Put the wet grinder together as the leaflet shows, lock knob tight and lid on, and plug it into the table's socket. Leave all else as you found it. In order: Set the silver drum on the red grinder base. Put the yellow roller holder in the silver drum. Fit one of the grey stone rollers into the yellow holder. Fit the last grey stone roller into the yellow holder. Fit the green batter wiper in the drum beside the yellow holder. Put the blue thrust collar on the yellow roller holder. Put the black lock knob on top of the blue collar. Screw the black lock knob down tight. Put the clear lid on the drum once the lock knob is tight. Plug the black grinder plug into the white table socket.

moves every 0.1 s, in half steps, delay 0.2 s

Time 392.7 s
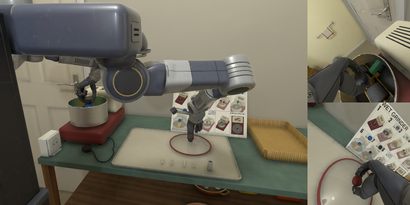C519 R549620474500600500517500599029t515523624i524568625m506568625r490540566l478539560e557524385 L414583503500600500592500461034t515478624i524429626m506430625r490460564l479461558e372512458

R487454501500498500500t503531489i498484495m499486494r500500497l501500497 L498498499500602500500r500500497l501499498e417474475
R465434507500494500500t503528491m499488495 L498498499500602500500r500500497l501500498
R443424514500492500500t503526491m499488495r500500497e493450513 L500498497500602500500m499523490r500500497l500500498e412490464
R426428518500492500500t503529489i498483495m500486494r500500497l501500498e489452522 L500500497501602498500e417494461
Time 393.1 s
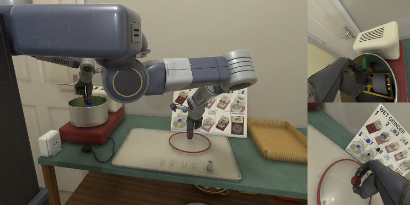C519 R548614474500600500516500599024t515528623i524567625m506567624r490540564l479539558e557521384 L414583503500600500547500412033t515478624i523430626m507430625r490460561l479460556e359507454

R420436519500492500500t504536484i497480493m500483492l500500498e487462528 L500500497500598497500t504456480r500499497l500500498e427500460
R427448519500492500500t505539481i497478492m500481491r500500497l500500498e487472528 L498498496498584499500e452494468
R441458514500494500500r500500497l500500498e487480528 L500500497500570500500
R447462512500494500500m499480491l500501498e492488519 L500498497501564498500r500499499l500499499
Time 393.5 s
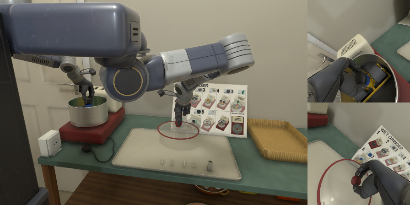C519 R532599479500600500509500600024t515528624i524566625m506567624r490540561l479540555e555511387 L414583503500600500474500403033t516477624i524429626m507430626r490460558l479460553e341505445

R447462512500494500500r500501498l500501498e496506517 L500498497501562498500
R445462512500494500500e494506518 L500498497500560500500e475574497
R446464513500494500500e491496523 L500498497500562500500r499499499l500499499
R445462512500494500500r499501499l500501499e490508527 L498498499500564500500
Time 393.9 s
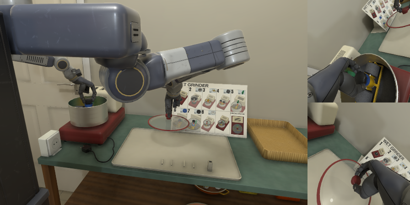C519 R520591482500600500505500600023t515529623i525566625m507567625r490541558l479540553e554508391 L414583503500600500432500427033t515478624i524429626m507430626r490459557l478459552e334509441

R439456513500494500500e490508527 L498498499500572500500
R432454516500494500500 L500498497502580501500
R424448520500492500500m499479490r500501499l500501499e480500542 L500498497502590501500
R416442521500492500500e475502549 L498498499500600500500
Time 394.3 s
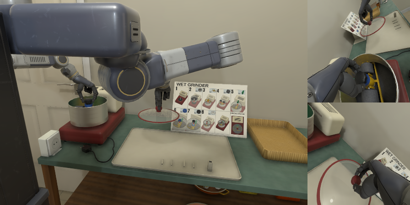C519 R507583485501600500500500600023t515529623i525566625m507567625r490542557l478541552e552509396 L414583503500600500405500469033t515478624i524429626m507430626r490458556l478459551e333525442

R416442521500492500500 L498498499500604500500
R419444521502492501500 L498498499502602501500
R432454516502492501500 L500498497502590501500
R453466511500494500500e473484530 L500498497502570501500
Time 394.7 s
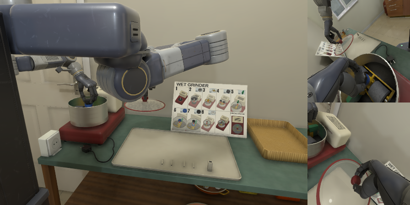C519 R487569490501600500493500600023t515529623i525566625m508567625r490542556l478542551e544507408 L414583503501600500414501551033t515477624i524429626m507430626r490458556l478459551e355530454

R475480504t507538482i496477491r500501500 L500496497502542501500
R491492499 L498496496502518501500
hold
hold
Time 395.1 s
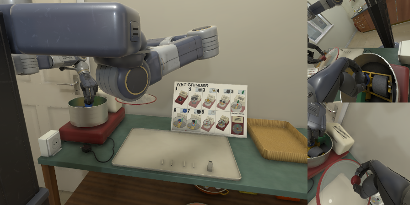C519 R480565492501600500491500600023t515528623i526566625m508567625r490543556l478542551e540504412 L414583503501600499436501577033t515477624i524429626m507430626r490458556l478459551e368529458

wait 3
L500494497
hold
hold
Rt506534485i495480493m497482491 Lt502470490i499517496m499516495r500499500
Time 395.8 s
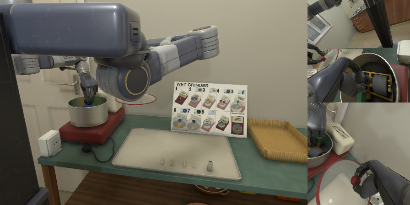C519 R480565492500600500491500600023t516528624i526566625m508567625r490543556l478542551e540504412 L414583503501600500437501577033t515477624i524429626m507430626r490458556l478459551e368529458

Rt506529489i495483494m497484493 Lt500493499i500504499m500504499r500499500
Rt505525491i496484495m498486494 Lt500501500i499499500m500499500r500501500
Rt503522492i497485495m500489495 Lt500502500i499498500m500498500r500501500
Rt501522493i498486496m501491496 Lt500503499i499497499m500497499
Rt500521493 Lt500506499i500496499m500496499r500500501l500500501
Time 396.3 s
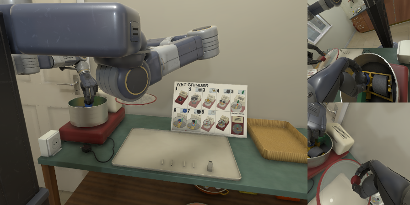C519 R480565492500600500491500600023t518528624i524567625m505565624r490543556l478542551e540504412 L414583503501600500437501577036t516479625i525428626m507428626r490458556l478459551e368529458

Lt500510499i499489499m500490499r500500503l500500503
Rt500523492 Lt500507500i500493500m500493500r500501504l500501503
Rt500525491i498485495m500490495 Lt500503501i500497500r500501507l501502505
Rt500527490i497484495m499489495
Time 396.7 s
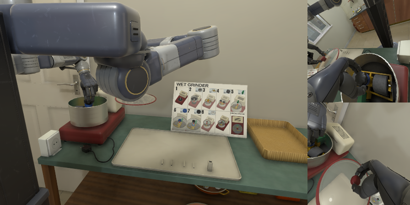C519 R480565492500600500491500600024t518527624i524567625m506565624r490543556l478542551e540504412 L414582504501600500437500577048t516485624i524422625m507423625r490459557l478459552e368528458

Rm499488495 Lt500499500r500500504l500500503
Rt502528489i497483494m500487494 L499500494m499501500r500500502l500500502
Rm500487494 L499500494502492501500r500500502
L498500496502472501500l501500501e465500494
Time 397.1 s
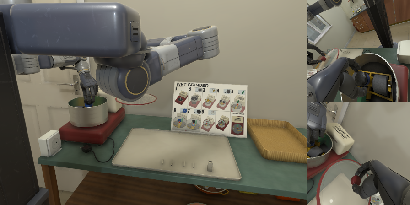C519 R480565492500600500491500600024t516527624i523567625m505566624r490543556l478542551e540504412 L414582504501600500437500577055t515488624i524419625m507418625r490460564l478461557e369528458

Rt502529489 L498500496500446500500l501500501
L497498498500420500500
L497498498500404500500e395512457
Rt501527490 L498498496500398497500
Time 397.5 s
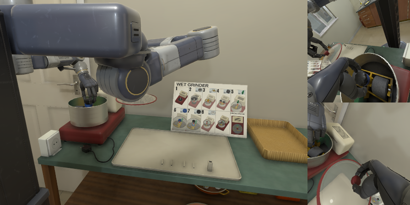C519 R480565492500600500491500600024t516528624i523567625m505566624r490543556l478542551e540504412 L414583503500600500421499562054t515488624i524419625m506419625r490460566l479460559e359529456

L501498496500398497500e414490451
L502498497501406498500
L502498497501414498500e457444474
R501498498i499484495m500488495 L502498497501424498500
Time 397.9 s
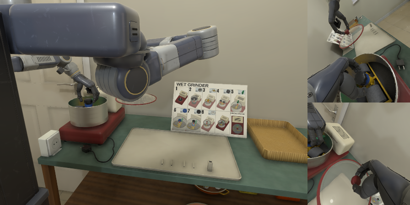C519 R480565492501600500491500600024t515527624i523567625m505566624r490543556l478542551e540504412 L414583503499600500401499483054t515488624i524419625m506419625r490460566l479461559e335528443

L501498498501434498500e497426493
L501498498500438497500
Rt501526491 L500498497498438499500e523438506
L501498496499438502500e522468511
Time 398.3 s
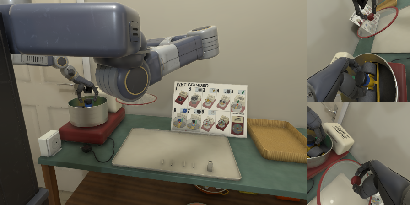C519 R480565492501600500491500600024t515528624i524566625m505566624r490543556l478542551e540504412 L414583503500600501421500438054t515488624i524419625m506419625r490460566l479461559e332515441

L502498497500436500500
Rt503525491i497486495 L501498498501434498500
Rm500488495 L500498500500424500500e551488529
Rt503524491m500489495 L500498500500410500500
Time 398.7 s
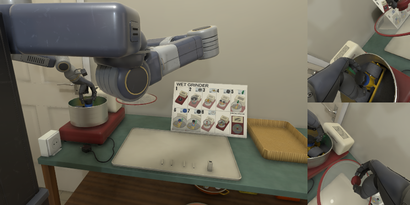C519 R480565492501600500491500600024t514527624i524566625m506566624r490543556l478542551e540504412 L414583503500600500458500409054t515488624i524419625m506419625r490460566l479461559e337506443

Rt503525491m500488495 L501496498500402500500e579502541
Rt503526491i499485495 L501498498500398500500e589508541
Rt504528490i498484495m500487495 L501500498500396500500
Rm500487494 L501500496500396500500e593526532
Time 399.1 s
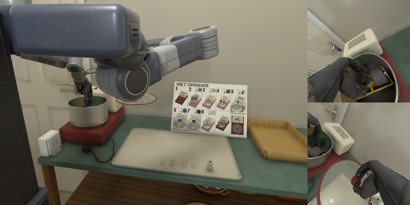C519 R480565492501600500491500600024t514527624i523566625m506566624r490543556l478542551e540504412 L414582503500600500521500402054t515488624i524419625m506419625r490460566l479461559e349505450

L501500496498396499500
L500500497498396499500e589532520
L498500496497396500500
L498498496499398502500
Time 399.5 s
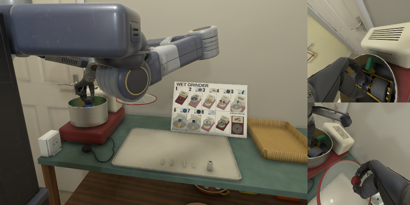C519 R480565492500600500491500600024t514527624i523566625m506566624r490543556l478542551e540504412 L414582504501600501584500445054t515488624i524419625m506419625r490460566l479461559e368510457

L499500494500412500500
L498500496500434500500
L497500498500462500500
L497500498500486500500e517500497
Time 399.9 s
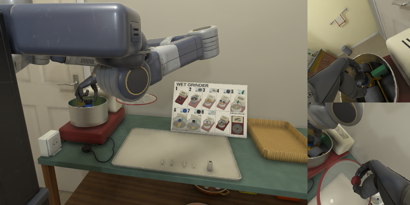C519 R480565492500600500491500600024t514527624i523566625m506566624r490543556l478542551e540504412 L414582503500600500599500517054t515488624i524419625m506419625r490460566l479461559e383518459

hold
hold
L500498497
hold
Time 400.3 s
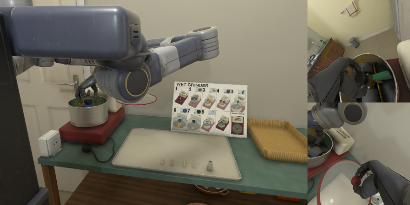C519 R480565492500600500491500600024t514527624i523566625m506566624r490543556l478542551e540505412 L414583503500600500594500534054t515488624i524419625m506419625r490460566l479461559e387519459

hold
L498500499
hold
L500500497
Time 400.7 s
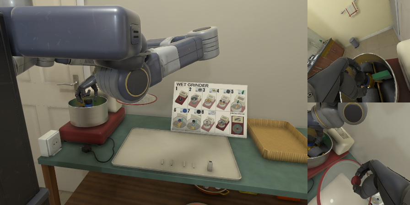C519 R480565492500600500491500600024t514527624i523566625m506566624r490543556l478542551e540505412 L414583503500600500594500534054t515488624i524419625m506419625r490460566l479461559e387519459

hold
hold
L495498497t500495500i500505500m500505500
hold
Lt500495500i500505500m500505500
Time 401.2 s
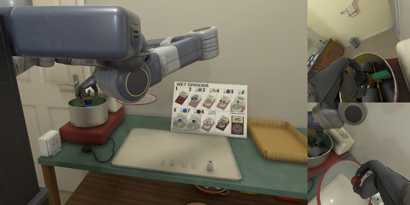C519 R480565492500600500491500600024t514527624i523566625m506566624r490543556l478542551e540505412 L414583503500600500594500534052t515487624i524420625m506420625r490460566l479461559e387519459

Lt499496500i500505500m500505500
Lt499496500i500505500m500505500
L498500496501504498500i500505500m500505500
L498500496501524498500t500497500i500504500m500502500
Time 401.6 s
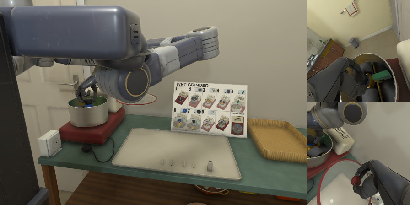C519 R480565492500600500491500600024t514527624i523566625m506566624r490543556l478542551e540505412 L414583503500600500594500534041t515482624i524426625m506426625r490460566l479461559e387519459

L498498496500550500500t501494500m500504499
L500498497500578500500t502476494i499511497m500512495r500500497l500500498
L500500497500596500500t504461485i498519494m500519492e444464496
L498498499500604500500t504457482i497522493m500521491r500500497l501500497
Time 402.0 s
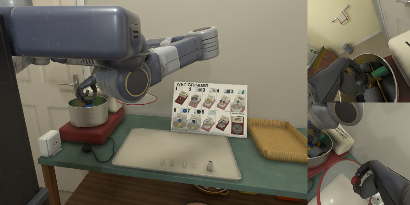C519 R480565492500600500491500600024t514527624i523566625m506566624r490543556l478542551e540505412 L414583503500600500600500507036t515480624i524428626m506429626r490460566l479461559e383517459

L498498499500606500500t504457482i497524493m499523491r500500497e424462485
L498498499501606498500r500500497l501499498
L498498499501606498500t505457481r500500497l500500498e414474473
L500498497500606500500r500500497l500500498
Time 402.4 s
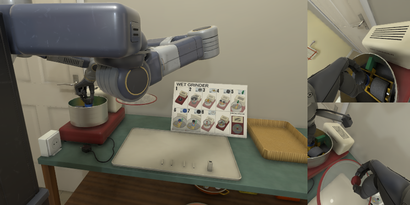C519 R480565492500600500491500600024t514527624i523566625m506566624r490543556l478542551e540504412 L414583503500600500575500434033t515478624i524429625m505430625r490460562l479460556e368509457

L500498497500604500500e414492463
L500498497500598500500t504457481r500499497l500499498
L501500496501590498500e434506465
L501500496501580498500
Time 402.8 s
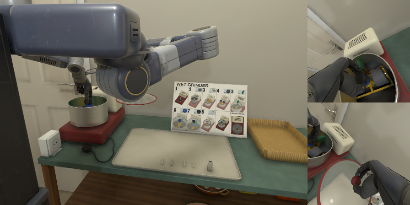C519 R480565492500600500491500600024t514527624i523566625m506566624r490543556l478542551e540504412 L414583503499600500496500400033t517478624i524429626m505431625r490460559l479460553e344505447

L501498496498570499500t502457481i497524492r500499498l500499498
L501498496498564499500
L502498497501562498500
L502498497500564500500t498458481i499526491m501521491r499498499
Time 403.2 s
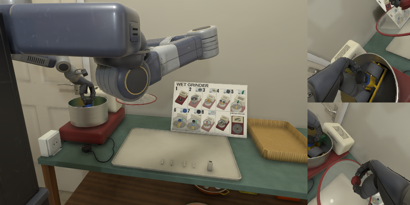C519 R480565492500600500491500600024t514527624i523566625m506566624r490543556l478542551e540504412 L414583503499600500444500417032t520477624i522428626m504431625r490458556l478459551e335508442

L503498495498566499500e489602502
L505498493498568499500t494458481m501519491e505618506
L503496492498578499500e531616515
L501498491499592502500t490458481e556584528
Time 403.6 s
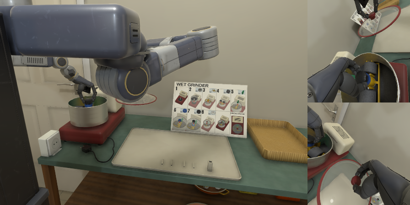C519 R480565492501600500491500600024t514527624i523566625m506566624r490543556l478542551e540504412 L414583504500600501416500446031t524477624i522428626m504433625r490457555l478458551e332520441

L501498491499604502500e579532547
L503498490499610502500t484460482i498528491m503518492e597496557
L502498487497600500500e601480555
L500498483497582500500e589472544
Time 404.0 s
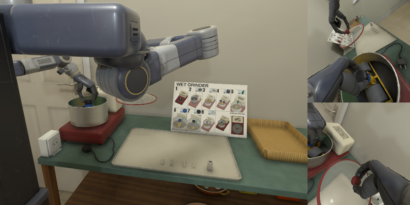C519 R480565492501600500491500600024t514527624i523566625m506566624r490543556l478542551e540504412 L414583505500600501401500510028t530473623i522427626m502435624r489457555l478458551e341537446

L498496482496558502500t478462482i500529490e569474527
Le544486517
Lt483465484i500525492
hold
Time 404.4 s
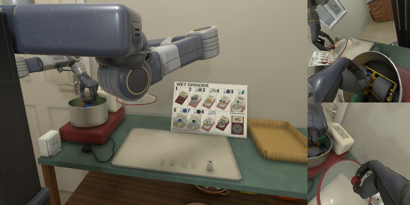C519 R481565493500600500491500600024t514527624i523566625m506566624r490543556l478542551e541504412 L415583506502600501416501554021t541471621i521428625m504440624r489457555l478458551e357533455

Lt484465485m501512492
L491494479497510505500t495483495i501511498m501506497
Lt499501500i501500500m500499500
Lt499503500i501498500m501498500
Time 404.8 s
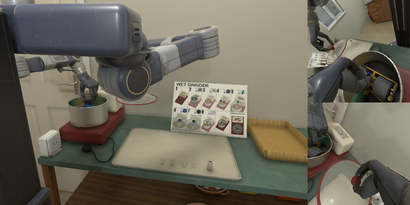C519 R480565493500600500491500600024t514527624i523566625m506566624r490543556l478542551e541504412 L415583506502600502417501555020t542470621i520428625m503440624r489457555l478458551e357533455

Lt498504501i501497500m500496500
Lt498504501i501497500m501494500
Lt497512502i501492500m501485501r500502502l500501502
Lt486514503i502486500m502477501r500501504l500501503
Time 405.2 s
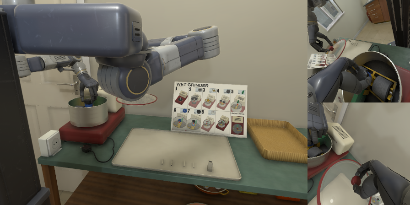C519 R480565493500600500491500600024t514527624i523566625m506566624r490543556l478542551e541504412 L415583506501600502418500557026t542473621i521424625m502439624r489457555l478458551e358532455

Lt485512503i503488500m503474501r500502507l501503504
Lt482506502i502497500m505485500l501501505
Lt487502500i501505500m503499500r500501503
Lt490500500i500508500m501505500r500500502l500500503
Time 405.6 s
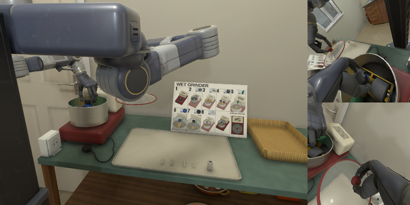C519 R480564491501600500491500600024t514527624i523566625m506566624r490543556l478542551e541504412 L414582503501600501418500558059t528487624i523411626m504415625r490459561l478461554e357532455

L502502501r500500502l501501502
R486496500 L500486497t497500500l500500502
R463494500 L497464493m500501500r500500502l501500502
R435492505t503527490m500488495 L483448486500494500500
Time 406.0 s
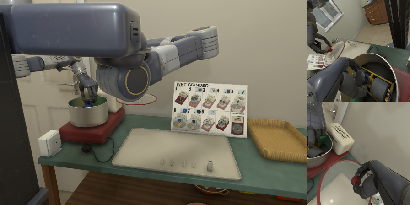C519 R479565493500600500491500600024t514527624i523566625m506566624r490543556l478542551e540504413 L414582504500600500419500558054t516488625i524419626m506418625r490459564l479461559e358532455

R413492512503500500500e443496555 L460446476500486500500
R396492514e430494560 L434460468500480500500
R391492515e420496561 L417476458500478500500
R390492517e415502557 L407488451498478499500
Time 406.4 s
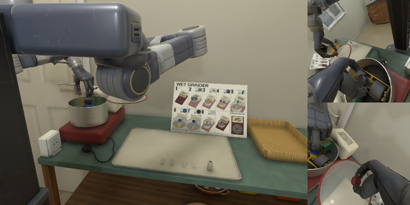C519 R462564495501600501491499600024t514527624i523566625m506566624r490543556l478542551e529503423 L406572499500600500414500550053t515487624i524419626m506419625r490459566l479461560e347529451

R394492515503500500500e412506550 L406496450498478499500e412512430
R396494514e409508545 L407500448500478500500e419510427
R398494516503500500500e404508537 L410500448500478500500e430512423
R399496514e403512532 L412498452500478500500e439510424
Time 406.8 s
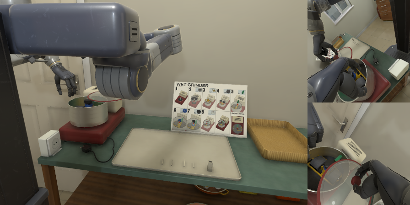C519 R440563498501600501491499600024t514527624i523566625m506566624r490543556l478542551e515503432 L388570490500600500407500537053t515487624i524419626m506419625r490459566l479461560e331531439

R402500513e405516523 L415498454499478502500e450506425
R426512511e422518516 L430498460497482500500e464506440
R457522506503500500500 L452500471498488499500e479506460
R483520503 L476498483500494500500
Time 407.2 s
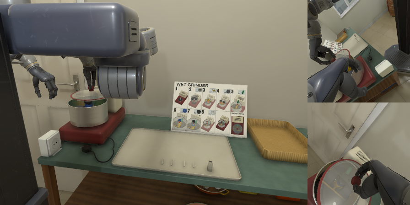C519 R418563502502600502491498600024t514527624i523566625m506566624r490543556l478542551e493505438 L369571479500600501402500521053t515487624i524419626m506419625r490459566l479461560e316533421

R498508499
hold
hold
hold
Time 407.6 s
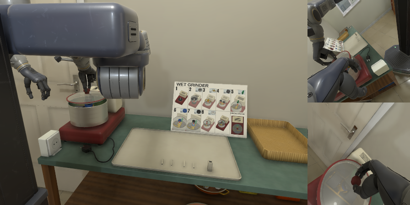C519 R414567503502600503491497600024t514527624i523566625m506566624r490543556l478542551e487508439 L364571477501600500401500517053t515487624i524419626m506419625r490459566l479461560e313534414

hold
hold
R503496495
R505496496 L502498497
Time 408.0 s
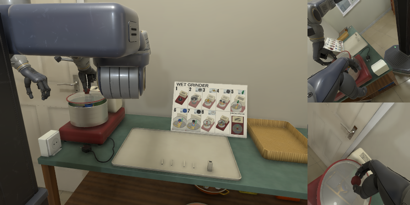C519 R414567503502600503491497600024t514527624i523566625m506566624r490543556l478542551e487508439 L364571477501600500401501517053t515487624i524419626m506419625r490459566l479461560e313534414

hold
hold
hold
R501506498499500502500
R500516500
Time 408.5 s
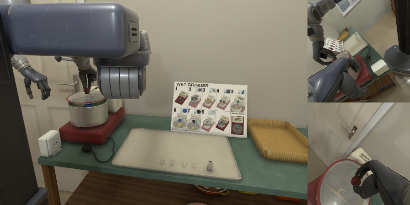C519 R414567502502600503491497600024t514527624i523566625m506566624r490543556l478542551e487508439 L364571477500600500401500517053t515487624i524419626m506419625r490459566l479461560e313534414

R502518501499500502500
R500516500
R501514498
R502514497
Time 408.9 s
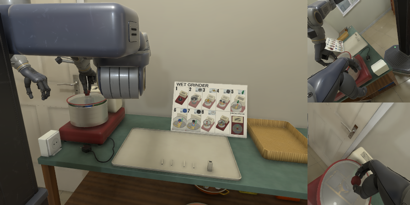C519 R414570503501600502491498600024t514527624i523566625m506566624r490543556l478542551e487510440 L364571477500600500401500517053t515487624i524419626m506419625r490459566l479461560e313534414

hold
hold
R501498496
hold
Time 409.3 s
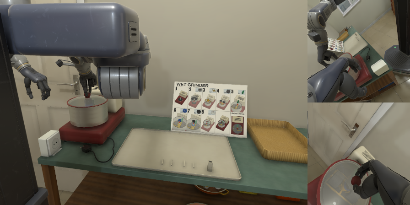C519 R414573503501600502491498600024t514527624i523566625m506566624r490543556l478542551e487512440 L364571477500600500401500517053t515487624i524419626m506419625r490459566l479461560e313534414

R501500496t503521494i499488496m500491497
R502500497t501507499i500496499m500497499
Rt500499500i500501500m500501500
Rt500498500i499502500m500502500
Rt500497500i499503500m500503500
Rt500496500i500504500m500504500
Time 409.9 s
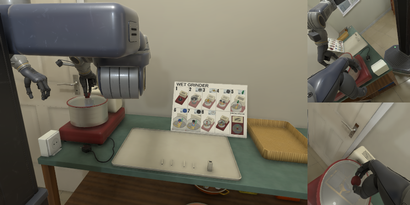C519 R414573503501600502491498600028t514525624i523568625m506568625r490543556l478542551e487512440 L364571477500600500401500517053t515487624i524419626m506419625r490459566l479461560e313534414

Rt501487500i500513500m500513500r500498503l501498503
Rt501489500i501511500m500511500r500497504l501497504
Rr500498506l500499503
Rt500498500l500499502
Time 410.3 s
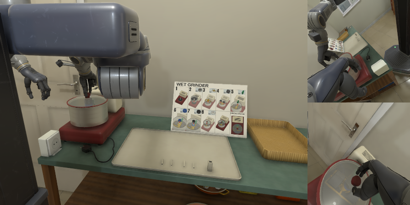C519 R414573503501600502491498600049t515515624i523579625m506578625r490541559l478540553e487512440 L364571477500600500401500517053t515487624i524419626m506419625r490459566l479461560e313534414

Rl500500502
Rr500500502
Rr500500502l500500502
Rr500500502
Rr500500502l500500502
